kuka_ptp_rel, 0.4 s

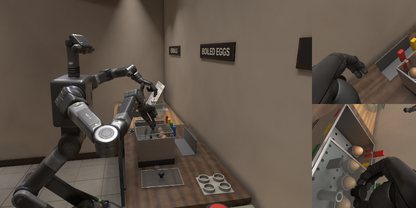R joints 57 51 -48 131 63 -72 -17, 425 -131 962, 44 -11 -89, 24 97 0, 22, tips 15 26 125, 24 65 126, 6 63 125, -10 42 56, -22 42 51. L joints 106 71 -88 127 75 -59 49, 448 211 1052, 11 -20 -97, -95 26 -16, 60, tips 15 -9 124, 24 -85 125, 7 -84 125, -10 -40 66, -21 -39 60. Torso joints 269. Base. Camera 289 -1274 1368, 13 96 -24, 99 -14 -2

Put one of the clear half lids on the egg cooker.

R: PTP_REL {A1 -0.32, A2 -0.03, A3 0.03, A4 -0.88, A5 0.71, A6 0.68, A7 -0.79}
R: GRIP(7.4)
